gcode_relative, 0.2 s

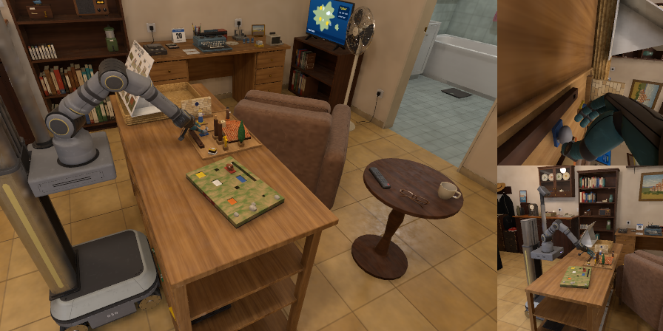R 585 78 42, 73 9 -68, -12 99 0, 36, tips 12 15 105, 17 63 106, 3 64 105. Base. Camera 192 -1170 752, 39 72 -58, 89 -45 4

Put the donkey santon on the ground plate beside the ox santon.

G91 G1 X6.0 Y0.6 Z-5.4 A0.0 B0.0 C0.0 S35.8
